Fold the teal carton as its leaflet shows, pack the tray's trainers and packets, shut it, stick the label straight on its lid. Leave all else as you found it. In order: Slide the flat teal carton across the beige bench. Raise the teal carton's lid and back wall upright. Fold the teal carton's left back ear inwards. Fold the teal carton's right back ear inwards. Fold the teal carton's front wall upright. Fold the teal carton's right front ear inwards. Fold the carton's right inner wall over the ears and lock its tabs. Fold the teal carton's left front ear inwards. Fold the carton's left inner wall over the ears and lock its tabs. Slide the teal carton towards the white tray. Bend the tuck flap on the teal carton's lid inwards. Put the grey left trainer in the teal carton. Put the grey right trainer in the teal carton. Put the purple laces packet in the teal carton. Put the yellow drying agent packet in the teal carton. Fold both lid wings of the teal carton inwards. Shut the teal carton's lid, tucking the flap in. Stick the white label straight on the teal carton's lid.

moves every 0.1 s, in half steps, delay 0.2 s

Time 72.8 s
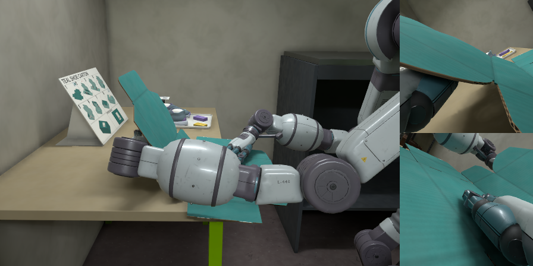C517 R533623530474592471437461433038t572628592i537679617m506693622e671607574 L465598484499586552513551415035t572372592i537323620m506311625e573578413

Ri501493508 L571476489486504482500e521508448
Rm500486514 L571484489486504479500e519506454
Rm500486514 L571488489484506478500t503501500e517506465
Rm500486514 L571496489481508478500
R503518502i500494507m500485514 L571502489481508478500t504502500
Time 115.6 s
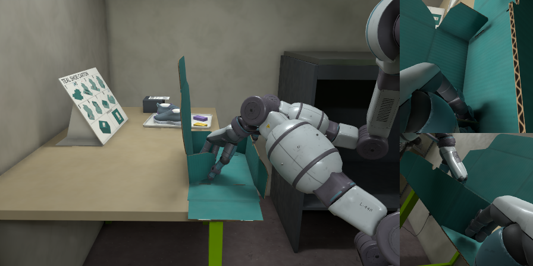C517 R542606558468589467437454437103t521496654i530619655m506620654e676604579 L511602486462590477555502417000t522454653i531438652m507434654e609600397

R484480448520514477500i500502499
R495486446516514479500e460506490
R506490449512514484500i501503499e473510480
R512494451508512489500e485510476
R515498456507510490500i501502500e493510480
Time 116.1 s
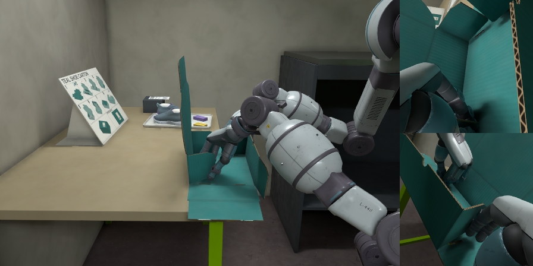C517 R540601546485598487422480440104t521496654i529620654m506620654e665605579 L511602486462590477555502417000t522454653i531438652m507434654e609600397

R518500463506508492500
R518502469503506492500
R519502474501504496500
R521502478502504497500i500499500
R523504480502504497500
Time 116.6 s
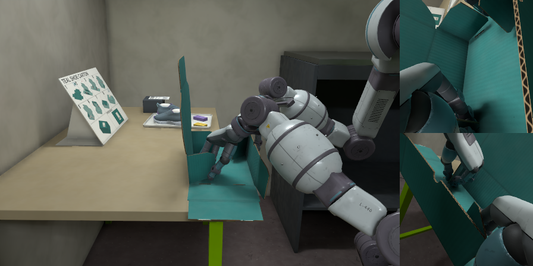C517 R545599536491599493416489446105t521496654i530622654m506620654e665607575 L511602486462590477555502417000t522454653i531438653m507434654e609600397

R518502479502504497500
R510504487i500499500
hold
Ri500499501
hold
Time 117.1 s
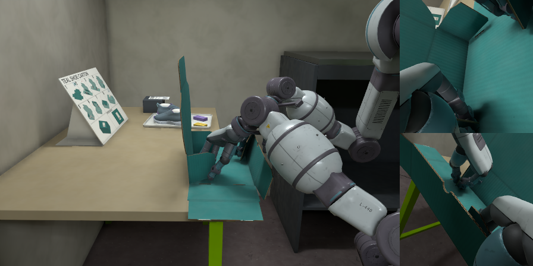C517 R550599532492600495414491449104t521496654i530620654m506620654e668607573 L511602486462590477555502417000t522454653i531438653m507434654e609600397

hold
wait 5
Ri500500499
hold
R492502504
R479502514500496500500
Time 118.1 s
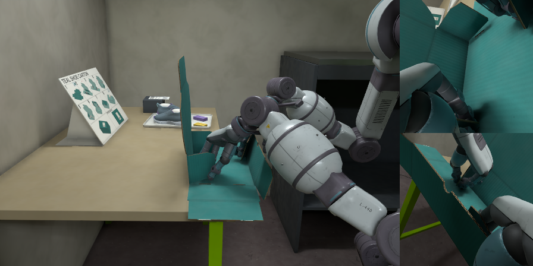C517 R550599532492600495415491449104t521496654i530620654m506620654e668607573 L511602486462590477555502417000t522454653i531438653m507434654e609600397

R465500526499492502500
R455500536499490502500e463490522
R455498533497490500500e463492519
R464488511494490505500i500499501
R480476487492492511500
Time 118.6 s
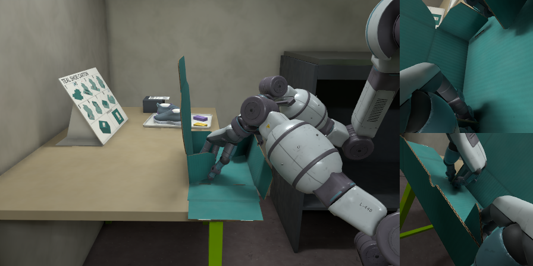C517 R543599538492599494418490444104t521496654i530620654m506620654e661605577 L511602486462590477555502417000t522454653i531438652m507434654e609600397

R493464467491494516500
R500458457488496516500
R501458453487496518500i500501499
R500460457488496516500e507512468
R493466470489496512500i500501500e498510473
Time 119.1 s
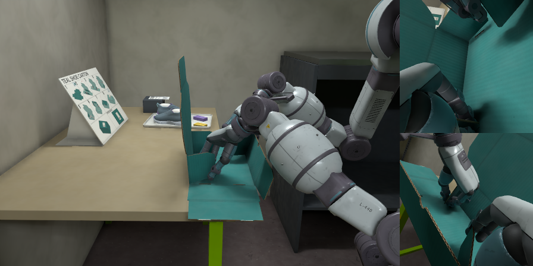C517 R541589530480597484424474441104t521496654i530620655m506620654e660607574 L511602486462590477555502417000t522454653i531438652m507434654e609600397

R484474485491498508500
R475482496494498508500
R480486507495498506500t500499500i500497500m500497500
R513492530495488504500i500494500m500494500
R545500557497480500500t500499500i500491500m500491501e545482554
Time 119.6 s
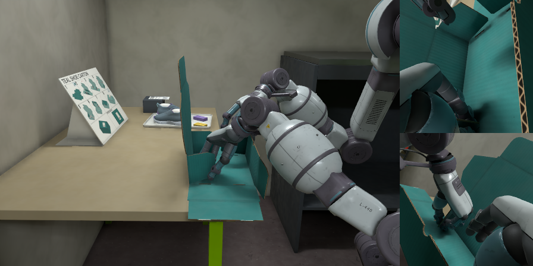C517 R538581525472593477428463441105t521495654i530620655m506620654e658608570 L511602486462590477555502417000t522454653i531438652m507434654e609600397

R552506584497478500500i500490500m500490501e553476565
R540510600497482500500t500499500i500490500m500489500e547474563
R528510609497484500500i500490500m500489500e540472560
R525510609498486499500i500489500m500489500e532472554
R525512609498486499500t500499500i500490500m500495500e530472550
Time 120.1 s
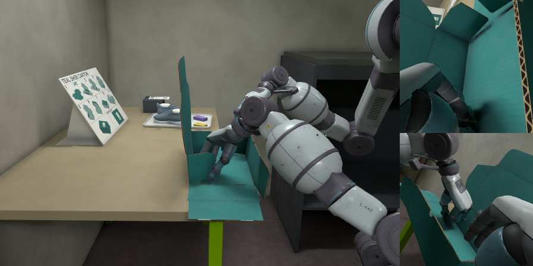C517 R548581545474592470439460431091t521493654i530605655m506604655e669602585 L511602486462590477555502417000t522454653i531438652m507434654e609600397

R526518605497486500500i500495500m500495500e530476540
R528534596495488504500t500501500i501500500m500499500e537486521
R530554583494492505500t500512502i500495499m500496499e543496500
R532578567490494507500t500501500i500499500m500498500e550508477
R532592557487496508500t500501499m500499500e549512465
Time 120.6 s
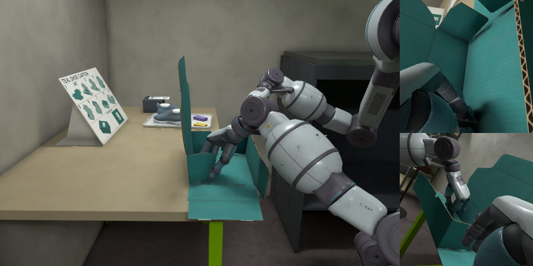C517 R556588570474589464448455427080t521496654i530596655m506596655e679598591 L511602486462590477555502417000t522454653i531438652m507434654e609600397

R534600551487498508500t500501498e545514461
R531592546488500506500t500507499e534510465
R518558526492500504500t500509500
R504522511t500510500
Rt500511500
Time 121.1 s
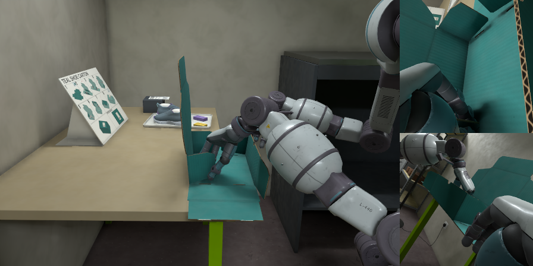C517 R564608581468582453454443432072t521503653i530595655m506595655e688601583 L511602486462590477555502417000t522454653i531438652m507434654e609600397

Rt500511500
Rt500511500
Rt501514499i500491499m500495499
R494504501t500501500i500500499m500500499
R494526505491498506500t499500500i500502500m500501500
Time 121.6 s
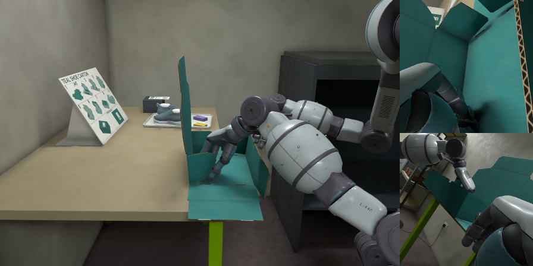C517 R564608581468583453454444432053t522520653i530593655m506594654e688601583 L511602486462590477555502417000t522454653i531438652m507434654e609600397

R492558514478496513500
R491582518468496519500
R488586519467496520500t500501500
R484582518470496520500
R478574516472496517500
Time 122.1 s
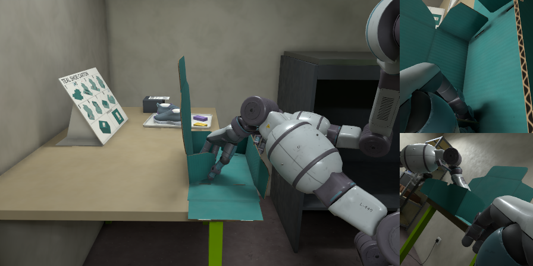C517 R562621584461567437464426443055t521520653i530595655m506595654e682605576 L511602486462590477555502417000t522454653i531438652m507434654e609600397

R460552513479498512500
R437524510487498508500
R421504508494500505500
R418498509495500504500
R427490507496500502500
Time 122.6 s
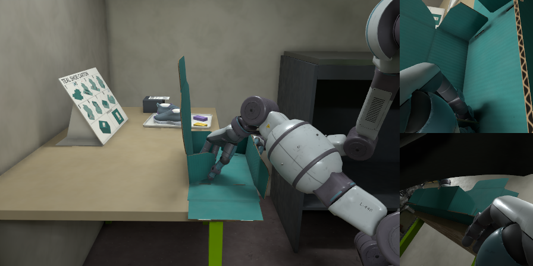C517 R550630586455550426474413458054t521521653i530595655m506595654e663606576 L511602486462590477555502417000t522454653i531438652m507434654e609600397

R439476504496500502500
R462458501
R483440500
R494430498
R497426498
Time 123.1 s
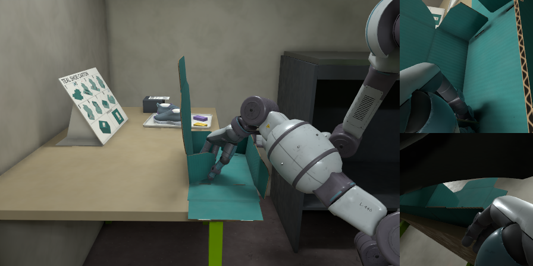C517 R538621586455547424476412460054t521521653i530595655m506595654e653605577 L511602486462590477555502417000t522454653i531438652m507434654e609600397

R493428492
R488430489500496500500
R486432482500492500500
R481432478500490500500m500501500
R480436473500490500500
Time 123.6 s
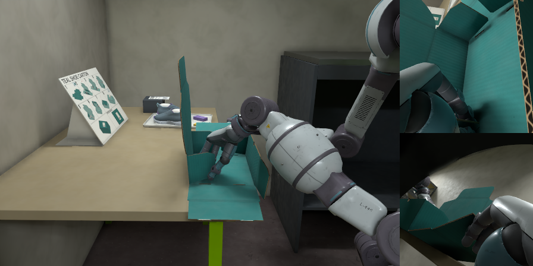C517 R537602584457548423477412458054t521521653i530595655m506595654e654604579 L511602486462590477555502417000t522454653i531438652m507434654e609600397

R477436470500488500500
R475442464503484502500
R473448457504478505500
R472452451505476506500
R471456448504476508500
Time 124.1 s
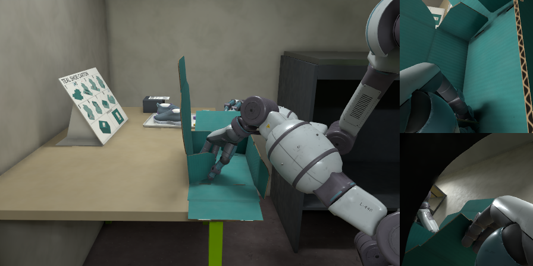C517 R533585575466549420484413454054t521521653i530595655m506595654e646602581 L511602486462590477555502417000t522454653i531438652m507434654e609600397

R468464443502480507500
R463476439501482508500
R460482437501484508500
R459484439503486510500
R463494439503488510500
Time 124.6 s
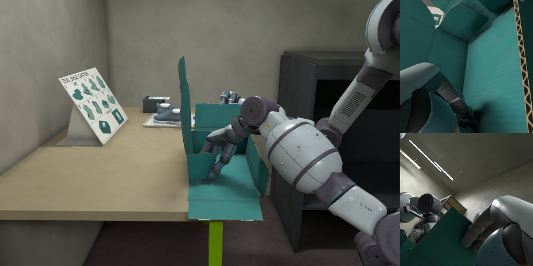C517 R527576561477549416498414450054t521521653i530594655m506595654e635600581 L511602486462590477555502417000t522454653i531438652m507434654e609600397

R466506442504488511500
R469520444504488511500i500501500
R470526450506488512500e470492493
R475528456510490513500i500501500e486488519
R481524466519496512500e498488529
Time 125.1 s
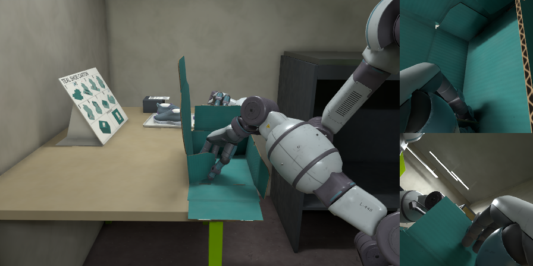C517 R519576546482550415513416448054t521521653i530595654m506595654e623598575 L511602486462590477555502417000t522454653i531438652m507434654e609600397

R485522474527504510500e509492524
R487520480533510510500
R489520484537514508500i500498500
R491518486537514508500i500497500
R491520486537514508500
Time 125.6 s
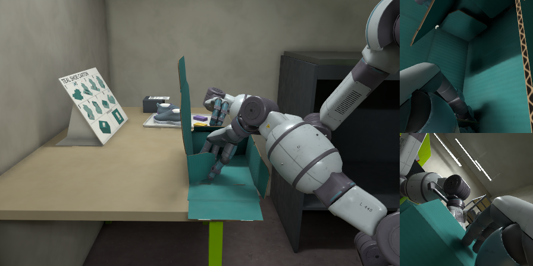C517 R515582538474567430520433429055t521521653i530598655m506595654e623595581 L511602486462590477555502417000t522454653i531438653m507434654e609600397

R490522487537514508500i500496500
R487528488536514505500
R484532488538514503500i500498500
R486536489539516502500t500504500i500501500m500496500
R487534488537516501500t500505500m500495500
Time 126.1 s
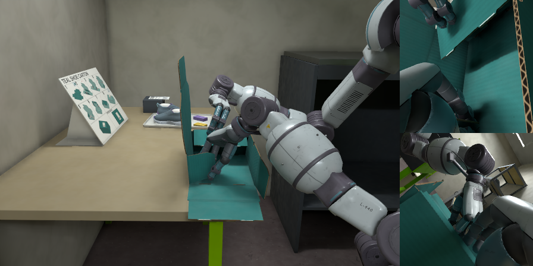C517 R513588536463583458513460409054t521521653i530595654m506596654e627594587 L511602486462590477555502417000t522454653i531438653m507434654e609600397

R490534490536516499500m500495500
R490534490536516499500t500504500m500495500e499498504
R492530491536514499500t500503500m500501500
R493526492534510498500t500503500
R495520496533506500500t501507499i500495500m500497500
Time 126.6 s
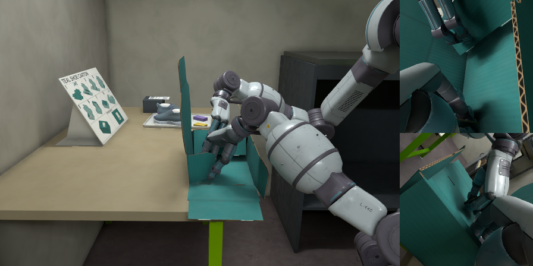C517 R511595534459591492500492400047t521527653i530598654m506590654e627593589 L511602486462590477555502417000t522454653i531438653m507434654e609600397

R496518499531502498500t502521495i500485498m500490498
R494512501528502499500t504533490i500477496m500486497
R496512499527502498500t504533489i500480495m500489496
R498510496518500499500t504532489i499482496m501489497
R499506494510500500500t504530489i499486496m501491498
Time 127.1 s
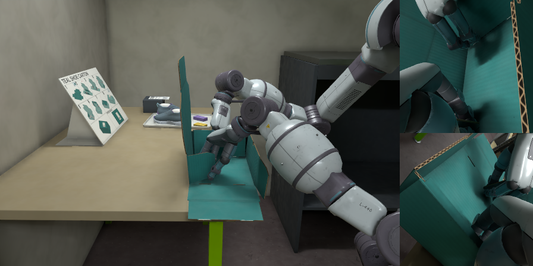C517 R511598536460589519496519402022t521539651i530582653m506579652e622589592 L511602486462590477555502417000t522454653i531439652m507434654e609600397

R499506494t504529490
R498506496t505530489i500488497m500493499
R498506496498500499500t505530488i500487496m500492498
R497506498t505531488i500486496m500490497
R496506499
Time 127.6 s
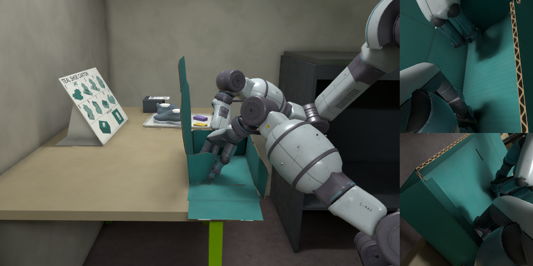C517 R511598537459588524495524403014t520543651i529577652m506575652e622588593 L511602486462590477555502417000t522454653i531438652m507434654e609600397

R497506500498502499500
R496508499i500486495
R496508499t506530488m500489496
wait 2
R499510502495498514500e533514500
R500510503490496527500e565524504
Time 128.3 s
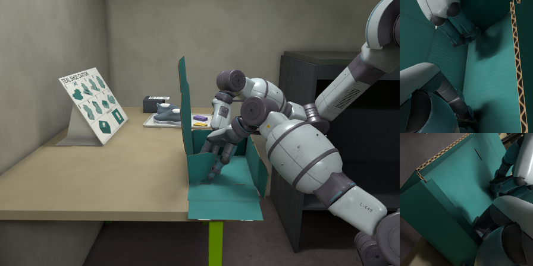C517 R511598538459588524494524403012t520544651i529578653m506576653e622588593 L511602486462590477555502417000t522454653i531438652m507434654e609600397

R502512507488496536500e584528505
R502512507488496536500
R501512508488496536500t507530488i500482494m501485494
R500512507492496534500
R500516507501498526500
